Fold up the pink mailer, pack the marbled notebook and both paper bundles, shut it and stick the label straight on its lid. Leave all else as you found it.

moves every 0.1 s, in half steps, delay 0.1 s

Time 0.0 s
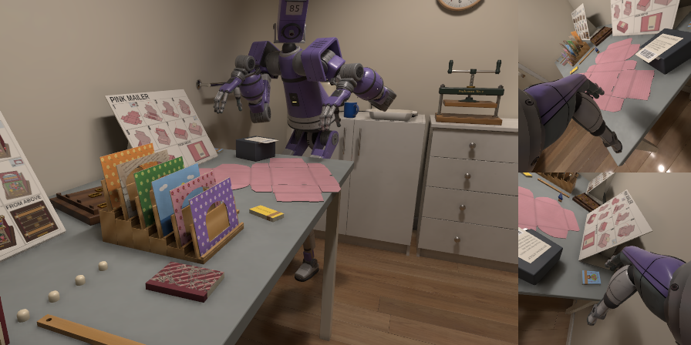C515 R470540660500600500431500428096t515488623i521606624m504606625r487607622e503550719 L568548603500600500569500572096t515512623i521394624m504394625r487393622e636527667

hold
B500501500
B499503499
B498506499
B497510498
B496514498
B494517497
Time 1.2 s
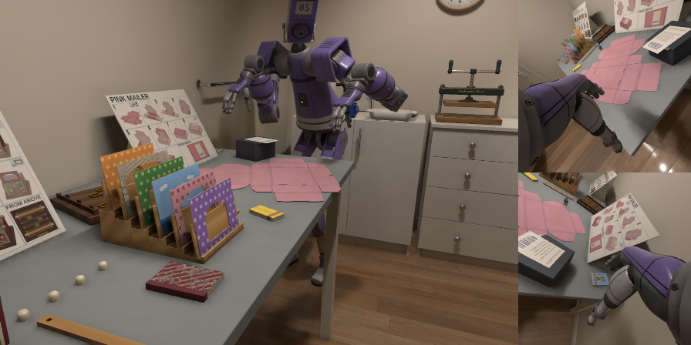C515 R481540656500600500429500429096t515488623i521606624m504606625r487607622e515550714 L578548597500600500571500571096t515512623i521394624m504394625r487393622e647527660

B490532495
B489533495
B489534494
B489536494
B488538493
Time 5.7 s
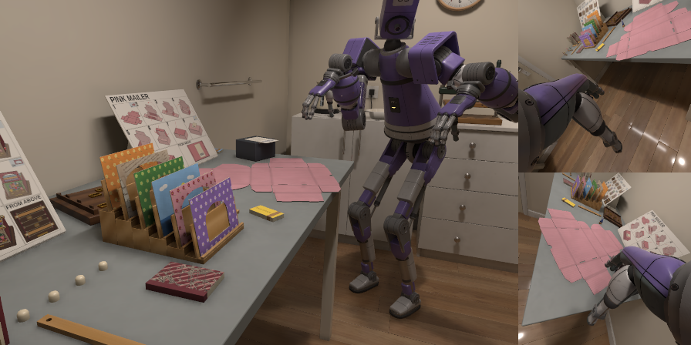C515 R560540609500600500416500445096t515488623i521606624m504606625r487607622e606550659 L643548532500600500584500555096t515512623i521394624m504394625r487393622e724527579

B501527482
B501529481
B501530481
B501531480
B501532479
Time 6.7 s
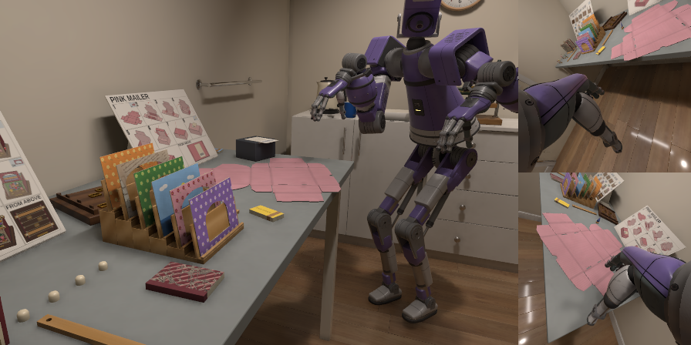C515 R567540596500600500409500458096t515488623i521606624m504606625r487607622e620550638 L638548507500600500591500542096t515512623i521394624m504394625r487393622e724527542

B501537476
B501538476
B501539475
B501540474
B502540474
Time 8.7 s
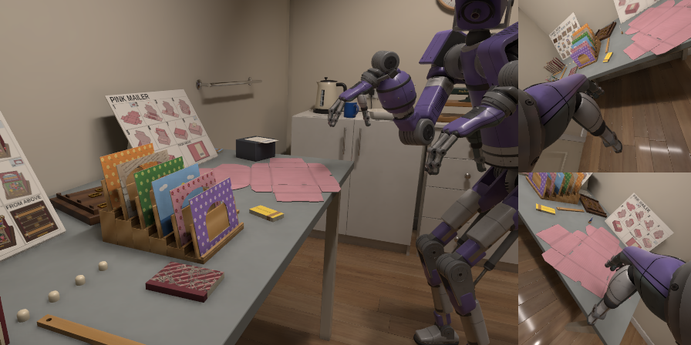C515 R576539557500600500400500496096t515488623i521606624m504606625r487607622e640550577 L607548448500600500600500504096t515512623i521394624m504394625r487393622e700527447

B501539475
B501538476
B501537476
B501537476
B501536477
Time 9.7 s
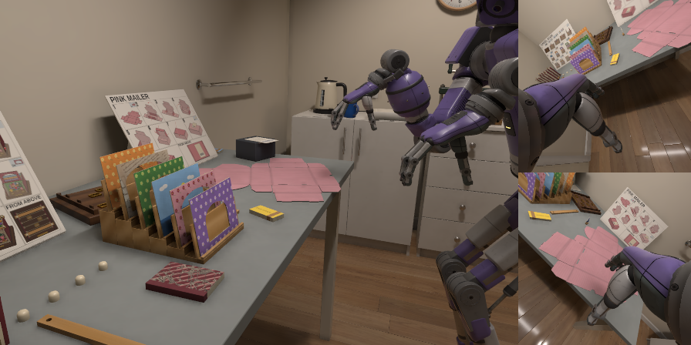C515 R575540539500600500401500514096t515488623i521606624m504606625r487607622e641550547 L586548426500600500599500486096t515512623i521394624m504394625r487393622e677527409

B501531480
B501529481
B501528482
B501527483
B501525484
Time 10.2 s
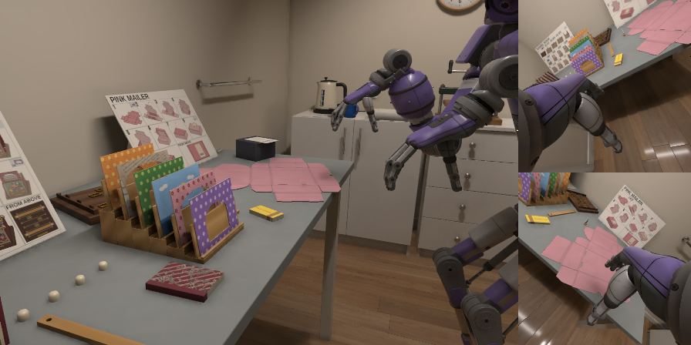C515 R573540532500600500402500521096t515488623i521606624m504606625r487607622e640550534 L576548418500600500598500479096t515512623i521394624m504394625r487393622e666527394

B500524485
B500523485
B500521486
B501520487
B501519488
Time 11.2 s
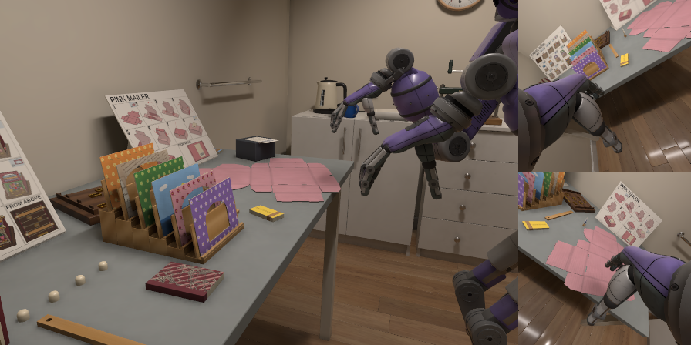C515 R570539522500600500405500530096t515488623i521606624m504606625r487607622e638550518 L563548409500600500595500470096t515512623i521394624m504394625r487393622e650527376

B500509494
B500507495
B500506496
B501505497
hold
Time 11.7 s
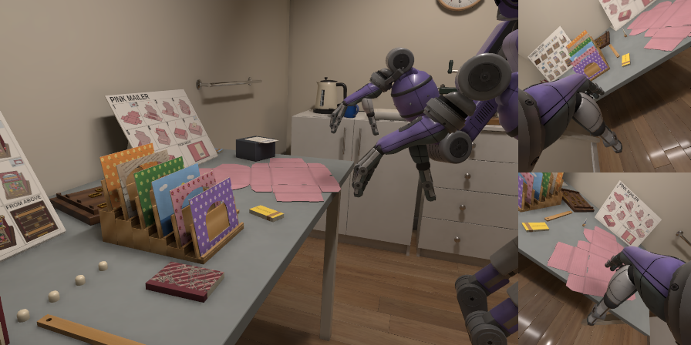C515 R570540520500600500405500532096t515488623i521606624m504606625r487607622e637550515 L559548407500600500595500468096t515512623i521394624m504394625r487393622e646527373

hold
hold
hold
hold
hold
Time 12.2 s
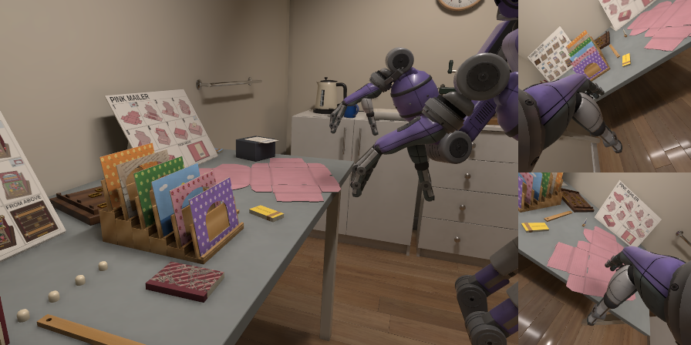C515 R569540520500600500405500533096t515488623i521606624m504606625r487607622e637550515 L559548407500600500595500467096t515512623i521394624m504394625r487393622e645527372

hold
hold
R500508500e497508512 L500508500e500510502
R500520500e497520512 L500518500e498522504
R500528500e498528502 L500526500e498532504
R500528500e498530494 L500528500e498536504
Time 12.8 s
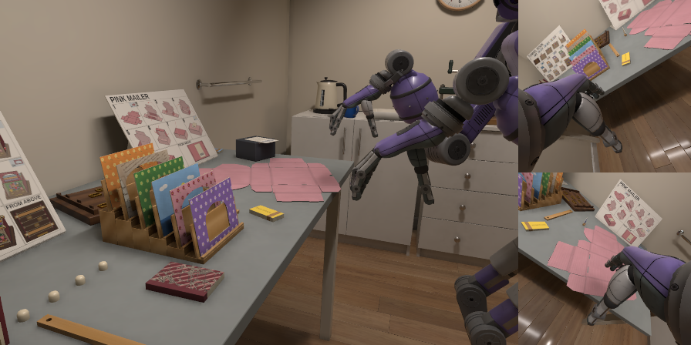C515 R569542520500600500406500533096t515488623i521606624m504606625r487607622e636552516 L559550407500600500595500467096t515512623i521394624m504394625r487393622e645529373

R500524500e496528494 L500528500e498534504
R500520500e496522496 L500522500e498528504
R500512500e498512496 L500510500e498518504
R500502500
hold
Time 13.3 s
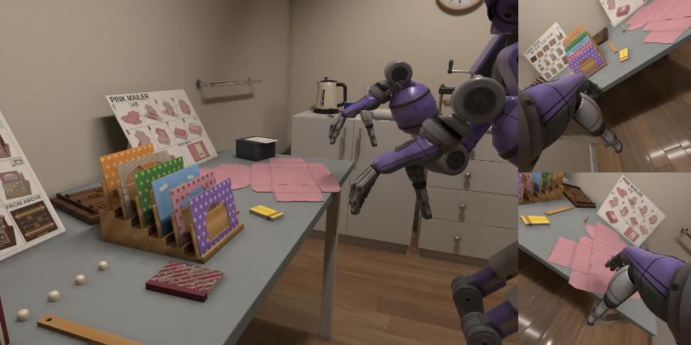C515 R569548520500600500405500533096t515488623i521606624m504606625r487607622e636559515 L559557407500600500595500467096t515512623i521394624m504394625r487393622e645537374

hold
hold
R480512537500494498500e487502549 L489504545500496498500
R458520577500490494500e474500600 L477506590500492496500
R450524597498488492500e473492622 L471506612498490494500
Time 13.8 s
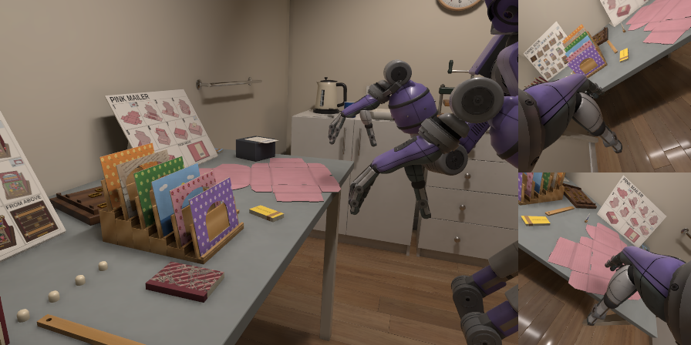C515 R568548522500600500405500531096t515488623i521606624m504606625r487607622e635559518 L558557410501600500595499468096t515512623i521394624m504394625r487393622e643537373

R453522593498488494500e483484617 L472508608500490494500
R461518578498488496500e490482603 L477506592500492496500e416444503
R466514568498490496500e495480586 L482506575502492498500
R466514564500492496500e497476578 L482506569502492498500e436518536
R462518572500490496500e497468584 L479508581502492498500e430564566
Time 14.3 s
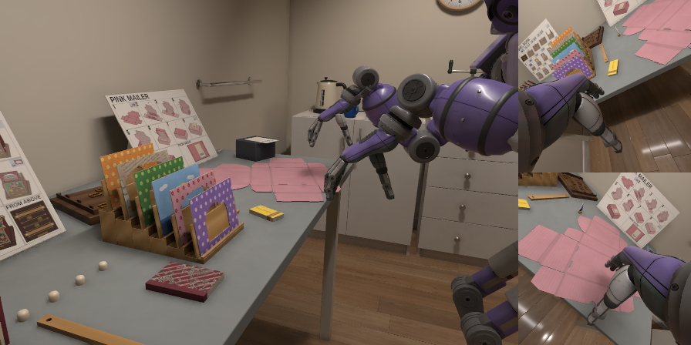C515 R557554545507600499402507521096t515488623i521606624m504606625r487607622e630555547 L552559436506600499597494477096t515512623i521394624m504394625r487393622e620523373

R455522585498488496500e500458594 L474508600500492496500
R453522593498488494500e497450584 L472506608500492496500
R452520595498488494500e487448557 L472506610500492496500
R451522593498488496500 L474508610500490496500
R451522591498488496500 L474506606500490496500
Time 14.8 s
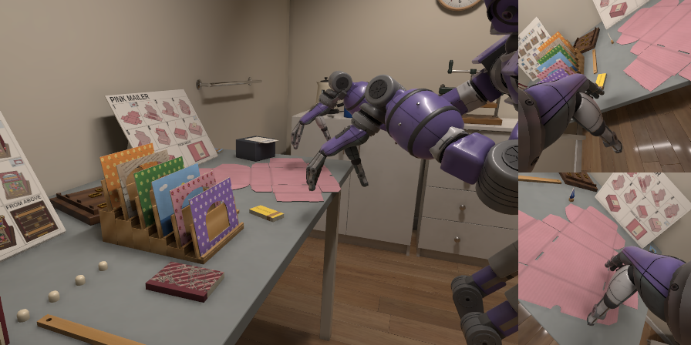C515 R545559567513599499401513510096t515488623i521606624m504606625r487607622e628543567 L546561462510600499598490484096t515512623i521394624m504394625r487393622e600540398

R453522591500488496500 L476506604500492496500
R455520585500488496500 L476508598500492496500
R469514558500492498500 L476508596500490496500
R488504527502496500500 L474508602500490496500
R496502506 L474508606500490496500
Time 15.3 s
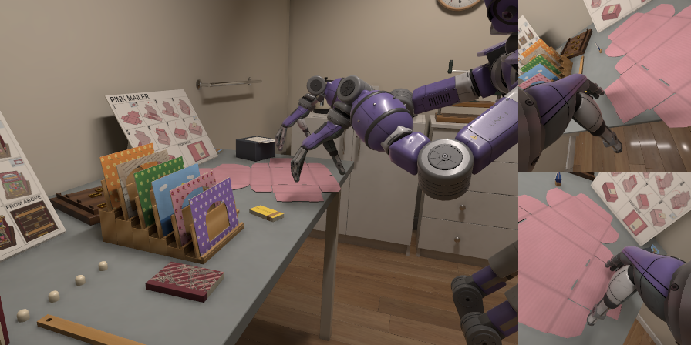C515 R534564588518598499402518500096t515488623i521606624m504606625r487607622e619525571 L539563489514599500599486493096t515512623i521394624m504394625r487393622e588543426

L474508606500492496500
L481506579500494498500
R500500500 L492502537
hold
hold
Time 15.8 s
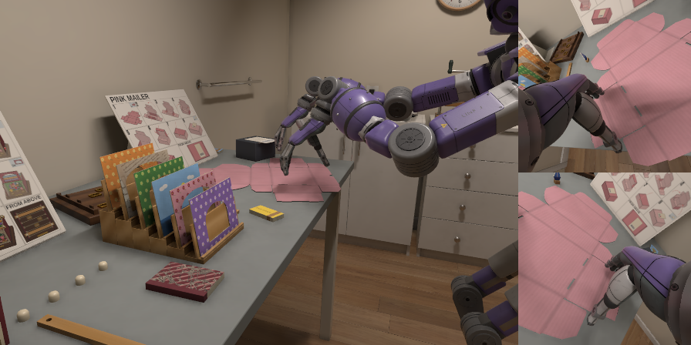C515 R534564589518598500402518500096t515488623i521606624m504606625r487607622e619525570 L534564511518598499598482500096t515512623i521394624m504394625r487393622e584539449

hold
hold
R500512502 L498512500
R500524502 L498524500
R498530500 L498530502
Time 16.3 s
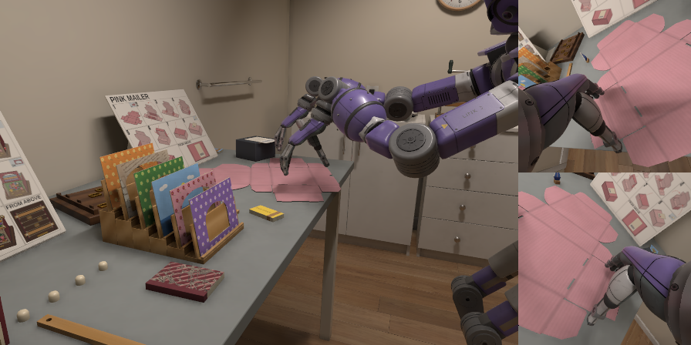C515 R534565589517598500402517500096t515488623i521606624m504606625r487607622e619525570 L534565511517599500599483500096t515512623i521394624m504394625r487393622e584540449

R498528500 L500530502
R498528502 L500528502
R498528502 L498526502500498500500e504504496
R498528500 L498528502
R498526500 L498526500
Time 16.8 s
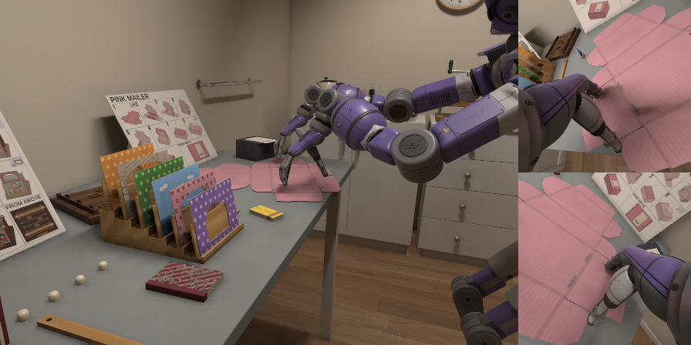C515 R534573590518598500402518500096t515488623i521606624m504606625r487607622e619526569 L534573511517598500598483500096t515512623i521394624m504394625r487393622e586542448

R498518502 L500518500
hold
hold
hold
R502502500 L500502500
R502504500
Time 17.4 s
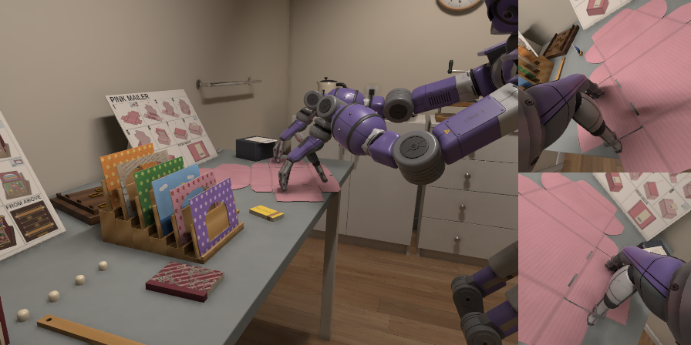C515 R533576590517598500402517500096t515488623i521606624m504606625r487607622e618526569 L534576512517599500599483501096t515512623i521394624m504394625r487393622e587543448

R500504500 L500504500
hold
R508504498500502498500 L502504498500502498500
R520506493500506498500 L506504494500506498500
R535506486500510498500 L509506487500510498500
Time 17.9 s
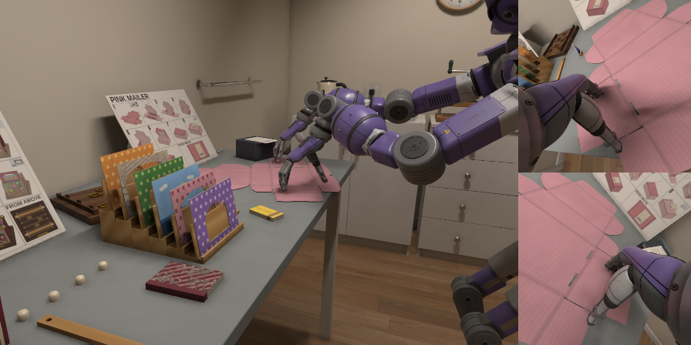C515 R534576589517599500401517500096t515488623i521606624m504608625r487607622e619528569 L534576511517599500599483500096t515512623i521394624m504394625r487393622e587543448

R549506481500512498500 L513506481500512498500
R557506479498514498500m500497501 L515504477500514498500m499502501
R563504474498516498500m500496501 L517504477500516498500m499503501
R564506472500516496500 L517506477500516498500
R564506472500518496500m500496501 L519506479500516498500m499504501
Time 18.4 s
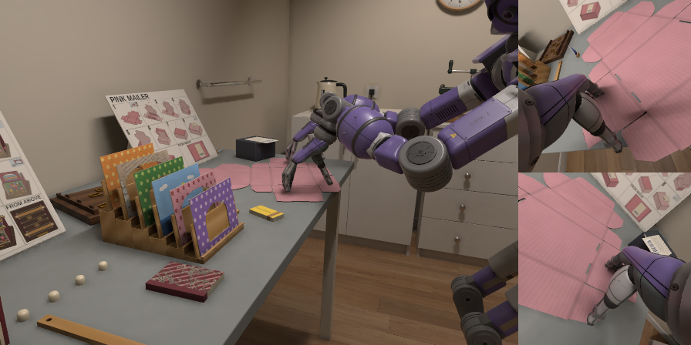C515 R546577584515599498402515512096t515488623i521606624m504609625r487607622e633545572 L537576507516599498598484488096t515512623i521394624m505391625r487393622e588545441

R564506470498518496500m500496501 L519506479500518496500
R562506470498516496500 L519504479500518496500m499505501
R562506470498516494500m501495502 L517506479498516496500
R558506470498516494500 L517506483500516496500
R553506475498514496500 L515506485500514496500m499505502
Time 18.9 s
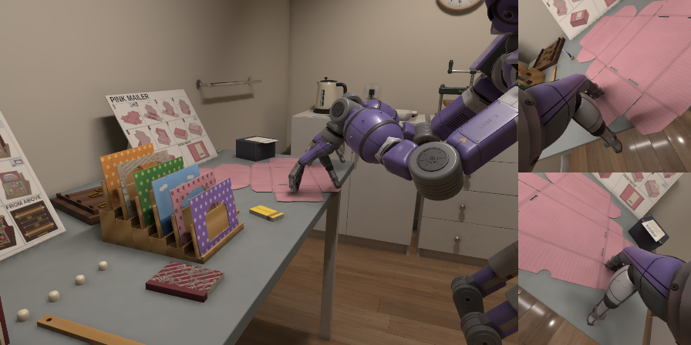C515 R563577576515599496405515527096t515488623i521606624m504608625r487607622e646556571 L541576501515599495595484473096t515512623i521394624m504392625r487393622e590546432

R547506475498512496500m500495501 L515506487500512498500
R539508480498512494500 L511506489498510498500
R531506484498508494500 L510506491498508496500m500505501
R521506489500506494500 L508506494
L506506496500502496500m501506501
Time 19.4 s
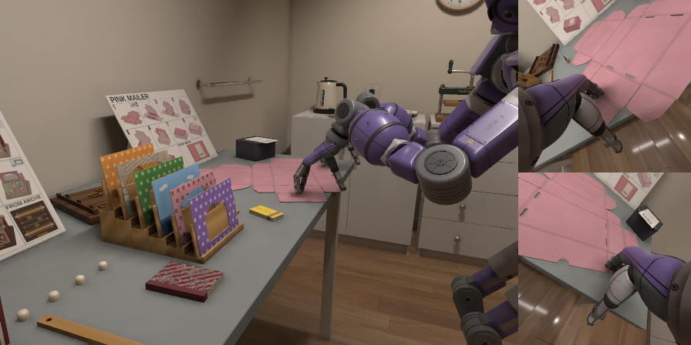C515 R573576571514599494408515537096t515488623i521606624m504607625r487607622e654561569 L544576499514599494591484463096t515512623i521394624m503393626r487393622e591547427

R504506498
R502506500498500496500
Rm500494501
R500496502 L502494500
R498478508 L502470500
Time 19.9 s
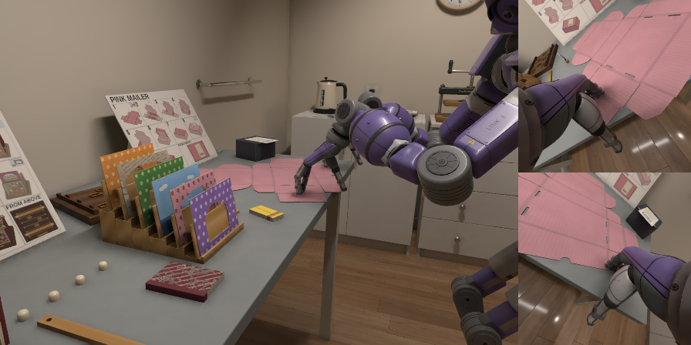C515 R575576570515599494409516538096t515488623i521606624m504607625r487607622e655562569 L544576498515599494591484462096t515512623i521394624m504394626r487393622e591547426

R491472521502500498500m500499500 L488460499500498498500m500500499
R484484537506498498500m500504499 L468470498500492498500m500496499
R481498545510496499500 L452486497498486498500
R479502547512494499500 L448490497498486498500
R481502547512494499500 L448490497500486500500m500499500
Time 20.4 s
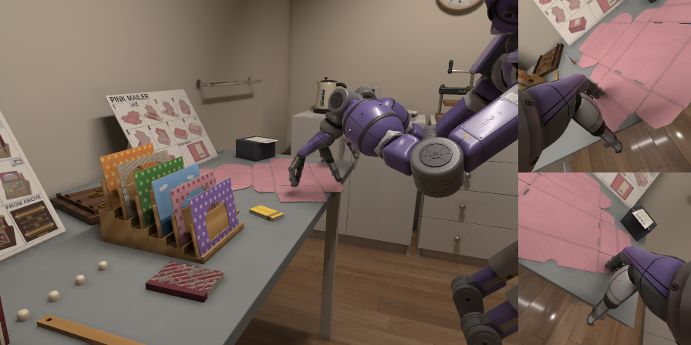C515 R572573577517599498409516537096t515488623i521606624m504605625r487607622e651558572 L539570498517598494593482467096t515512623i521394624m504395626r487393622e587543430

R481502547512496499500m500501500 L448488495500486500500
R483506543510496499500 L448490495500486500500
R484510537508496500500 L448490497500486500500
R488516529508498500500 L446490495500486500500
R493524516 L448490497500486502500
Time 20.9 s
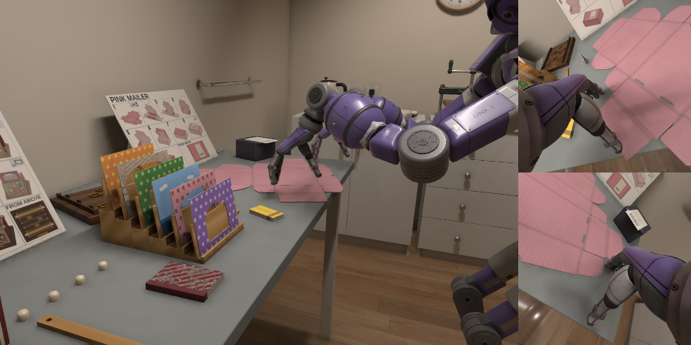C515 R567574589518598508407514535096t515488623i521606624m504606625r487607622e649554576 L525567497519598496596481480096t515512623i521394624m504394626r487393622e583538437

R496522508 L460492496500488502500
hold
hold
R500500498
hold
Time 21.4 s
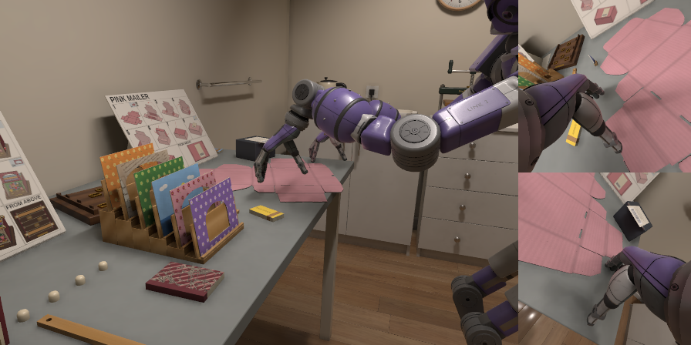C515 R566578592518598510407513535096t515488623i521606624m504606625r487607622e649554576 L517565496519598498597481487096t515512623i521394624m504394626r487393622e581534441

R500502500
hold
R504502492
R507504478
R510504467
R512502465
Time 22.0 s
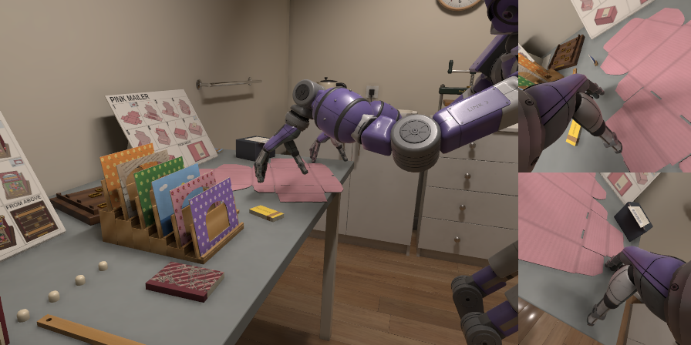C515 R567578590517598510407513535096t515488623i521606624m504607625r487607622e650555575 L517565496519598498597481487096t515512623i521394624m504394626r487393622e581534441

R514502463
R512502463m500498500
R512502465
R512502465
R510502471m501499501
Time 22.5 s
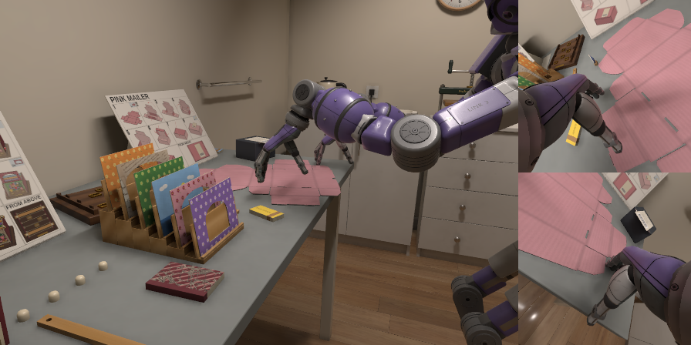C515 R570578581517598511407513535096t515488623i521606624m503606625r487607622e652558572 L517565496519598498597481487096t515512623i521394624m504394626r487393622e581534441

hold
hold
hold
R500486504
R494470508498498500500
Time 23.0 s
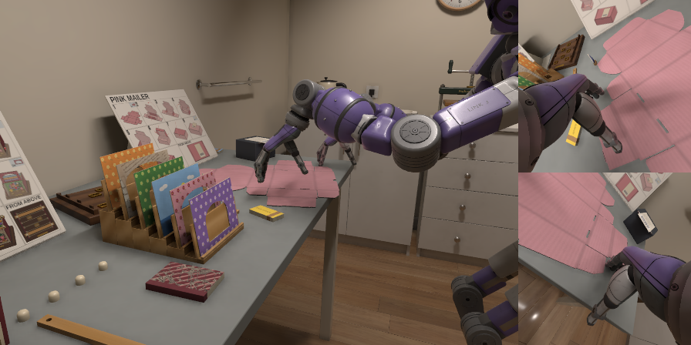C515 R571578577517598511407512535096t515488623i521606624m504607625r487607622e653559571 L517565496519598498597481487096t515512623i521394624m504394626r487393622e581534441

R459470516496492502500
R423486523492486502500m500501500
R407492524488482505500 L498500500
R403494524488482507500
R405494526490484507500
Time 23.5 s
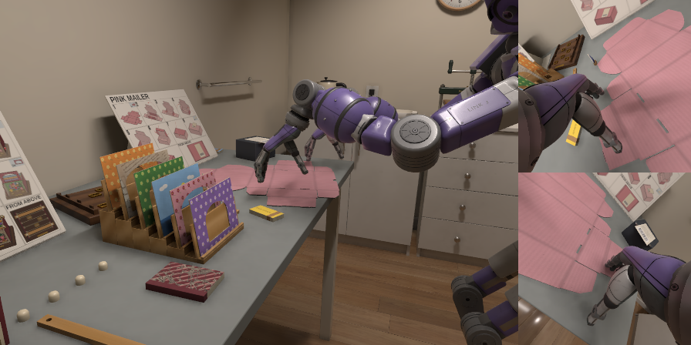C515 R558573581515599506404513526096t515488623i521606624m504606626r487607622e642552572 L517565496519598498597481487096t515512623i521394624m504394626r487393622e581534441

R407494526490484509500
R417498521490486509500
R427504518492490506500 L500506498
R445514513498494504500 L502534492500498500500
R459520510 L503560486
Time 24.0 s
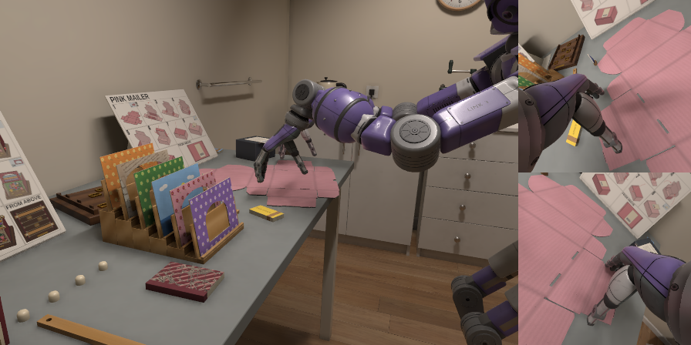C515 R535573587510599499401511512096t515488623i521606624m504606626r487607622e625536570 L516566496519598498597481487096t515512623i521394624m504394626r487393622e581534441

R474524508500500502500 L505558488500498500500
R484524505 L506540494
R494518504 L504520500
hold
hold
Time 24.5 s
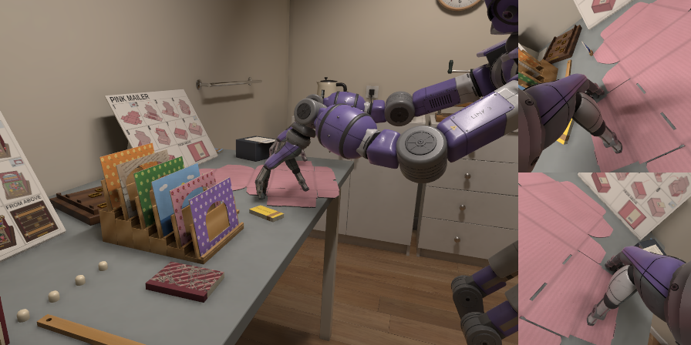C515 R529578589509600499401510511096t515488623i521606624m504606626r487607622e619529567 L517577494518598498598482489096t515512623i521394624m504394625r487393622e584539438

hold
Rm499500499
L500504500m501499500
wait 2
R500502500
R504502498 L504502500500502498500m500498500
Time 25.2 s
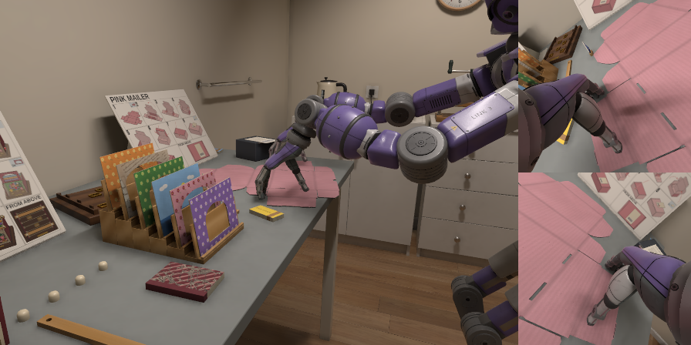C515 R529578589509600499401509511096t515488623i521606624m504607625r487607622e619529567 L517577494518598498598482489096t515512623i521394624m504394625r487393622e584539438

R526502492500506498500m500500501 L526502494500514498500
R551502487500510496500 L549502487500526498500
R565502484500512496500 L559502482500532498500
R569504482498514494500m501497500 L557502483500532496500m500502501
R567504484498514492500 L543502489500524496500
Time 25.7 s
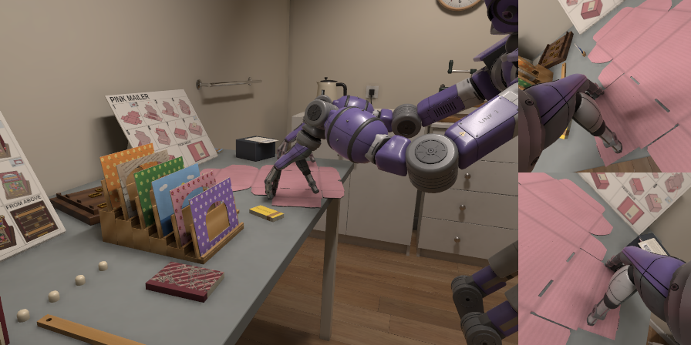C515 R538578586510600499402510517096t515488623i521606624m503608625r487607622e628541569 L526577491517598495595483473096t515512623i521394624m504391625r487393622e587543430

R567504484498514492500m501497501 L526502494500514498500m500503501
R567504482498512492500m500497501 L512504497
R569504484498512492500m500496501
R569504484498514492500 L502504500m501504500
R565504484498514492500
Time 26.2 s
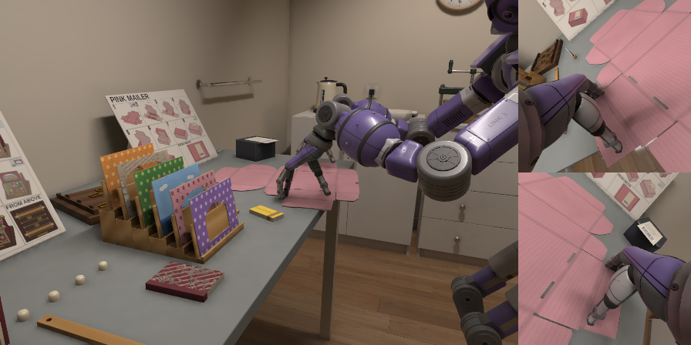C515 R555578582513599496405513528096t515488623i521606624m504608625r487607622e641553571 L532577490516598493591483462096t515512623i521394624m504392625r487393622e589544425

R547506489498510492500m500496501 L502502500
R534506492498506494500 L500502500498502498500m500503501
R526506494498506494500m499496501
R524506497 L500504500500500498500
R516506499 Lm500501501
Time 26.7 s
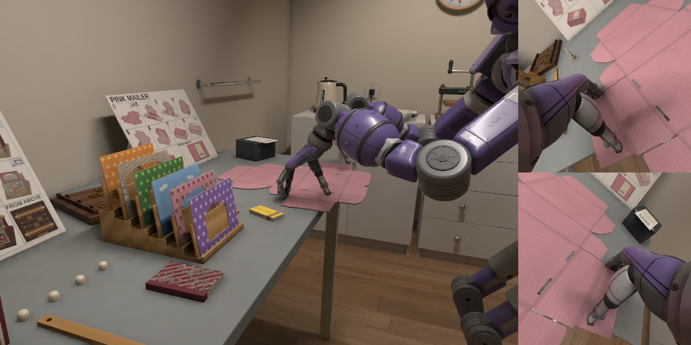C515 R567577578514599494408516536096t515488623i521606624m505607625r487607622e649558571 L532577490516598493591482462096t515512623i521394624m505395625r487393622e589544425

Ri500499500m499496502
hold
Lm499500500
R500502500m499496501 L500500500
R498474502i500501500 L496480502
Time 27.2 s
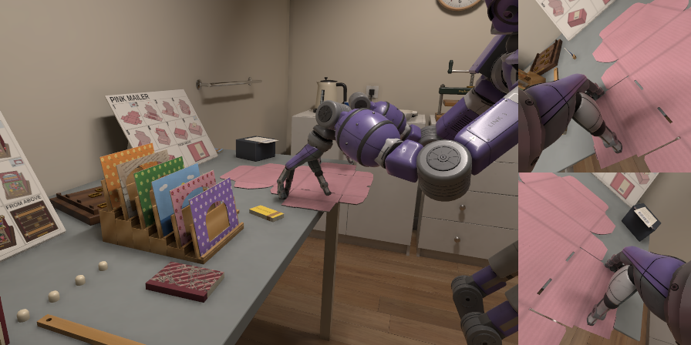C515 R568577578515599494408516537096t515488623i521605624m504606626r487607622e651558571 L532577490516598493591482462096t515512623i521394624m504395626r487393622e589544425

R492446504498502496500 L494460504498502500500t500499500i500501500r500501500
R485450509488512499500m500501499 L509466512498512508500
R481476511478520499500i500499500m501503499 L527488518497524516500r500501500
R479490513472524500500 L535500522495528520500
R477494513472524500500t500501500i500499500r500499500 L537502524495530522500t500499501i500501501m501501500r500501500
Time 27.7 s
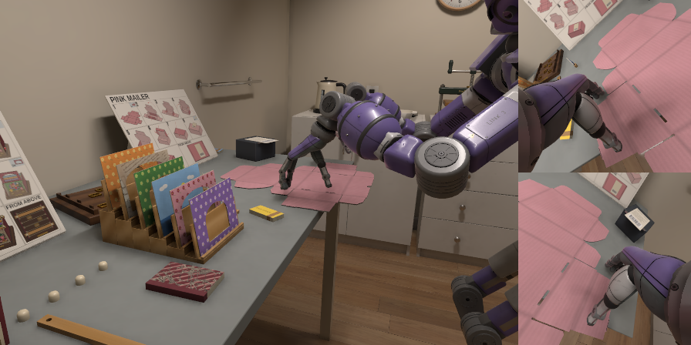C515 R566569579515598484412521542096t515488623i521606624m504604626r487607622e644554572 L534571492510599490588487454096t515511623i521395624m503395626r488394622e588543425

R477494515472524502500 L537502522497530522500
R479494513472524502500 L537504520497530522500m500502500r500501500
R481492513474524502500 L537502522495532522500r500501500
R481494513474524502500m500499500 L537502522495530520500t500499501i500501501r500501500
R479494513472524502500 L537504522495530520500
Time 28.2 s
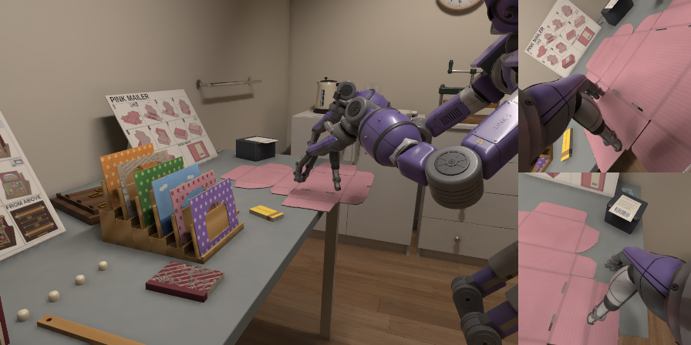C515 R560566582508590456423533554096t515489623i521605624m504606626r488606622e638550570 L543571498485598487573502431096t515510624i521396625m504396626r488396622e592546420

R481494513474524500500t500501501r500499500 L535504520497530520500m500501500r500501500
R481494511474524500500 L535502520497530522500t500494502i500501501r500501500
R481496511472524502500i500499501 L537504520495530522500t500498501i500499500m500501500r500502500
R481496511472524502500 L537504520495530520500t500497501r500501500
R481494513474526500500 L537504520497530520500t500494501i500502501m500502500r500501500
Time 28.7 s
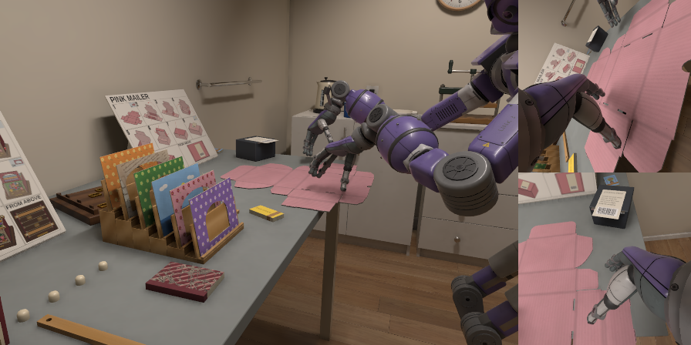C515 R554564584495575434435548559096t515490624i521605624m504605626r488605622e633547569 L552572503462592491549511414093t515506625i521399626m504397626r488397622e596548415

R481494511474526500500 L537504520497530522500t500501500i500501500m501500500
R481496511474524502500m500499500 L535504520497530522500t500497501i500504501m500501500r500501500
R481496511474524502500e496490506 L535504518495530520500t500504499i500499499m500501500r500501500
R483496511474524502500e501492512 L535504518495530520500t500497500r500502500
R483496511474524500500e498492508 L535504520495530522500t500502499i500494498m500502500
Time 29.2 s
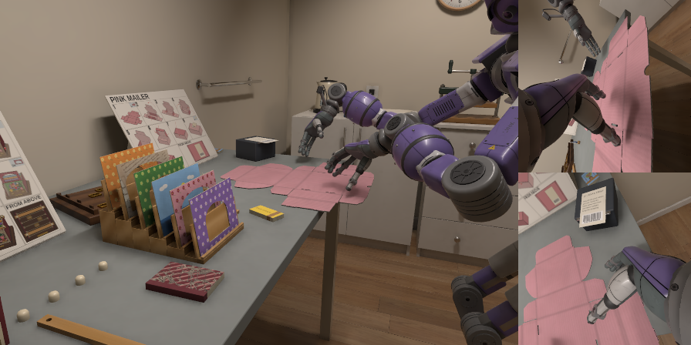C515 R548562587478556420449563558096t515490624i521604625m504604626r488605622e630543570 L561573509443582501520515403087t515503625i521404627m504399626r488399622e599549412

R481496509472524500500t500501500r500499500 L535504520497530522500i500497498m500502500
R481496509472524502500 L535504518497530520500i500497498r500501500
R481496509472524502500i500499500m500499500 L535504516495530520500t500500499m500501500r500501500
R483496509474524500500 L533504518495530522500t500499500m500501500e495490490
R482496507474524500500 L533504518497530522500m500502500r500501500
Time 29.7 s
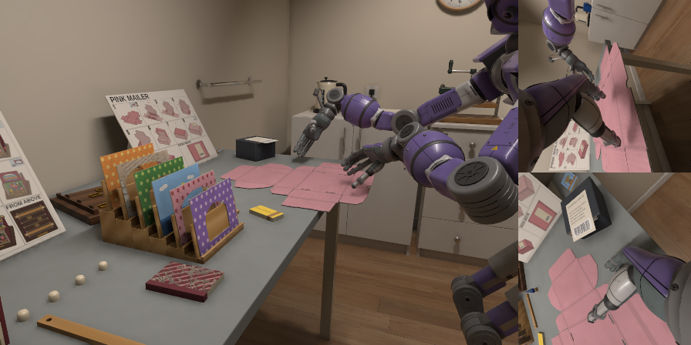C515 R542560590459534415460577550096t515491624i521603625m504604625r488604622e629541571 L570573514430570516490512401087t515505624i520405627m504401625r488401622e600549409

R482496507474524502500 L533504518497530520500t500498501i501492498m500500499r500501500
R481498509474524502500r500499500 L531506516495528518500t500491501i500495499m500501500
R481498509472526500500 L519514511497518512500t499500500i500497499
R480500507472524500500m500499500 L506522504
R482510505474522500500 L502526500i500502499
